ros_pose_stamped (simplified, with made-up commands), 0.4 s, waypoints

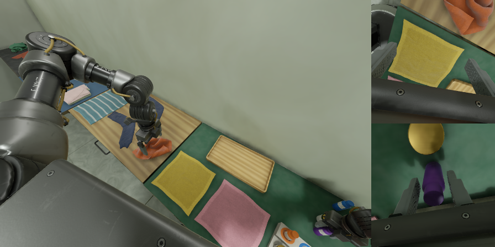R 430 -489 55, 0 0 -100, -36 -93 0, 44. L 400 330 260, 0 0 -100, 100 0 0, 110. Base. Head 25 48. Camera 122 33 816, 61 28 -75, 42 -91 0
right_pose: {position: {x: 0.4301, y: -0.4889, z: 0.0552}, orientation: {x: -0.983, y: 0.181, z: -0.001, w: 0.000}}
right_gripper: {position: 0.0441}
left_pose: {position: {x: 0.4003, y: 0.3298, z: 0.2596}, orientation: {x: -0.707, y: -0.707, z: -0.001, w: 0.001}}
left_gripper: {position: 0.1100}
base: {forward: 0.0000, left: 0.0000, turn_left: 0.000}
head: {pan: 0.429, tilt: 0.841}

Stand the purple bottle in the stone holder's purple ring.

right_pose: {position: {x: 0.4300, y: -0.4889, z: 0.0592}, orientation: {x: -0.984, y: 0.177, z: -0.002, w: 0.000}}
right_gripper: {position: 0.0266}
left_pose: {position: {x: 0.4003, y: 0.3302, z: 0.2596}, orientation: {x: -0.707, y: -0.707, z: -0.001, w: 0.002}}
base: {forward: 0.0000, left: 0.0000, turn_left: -0.001}
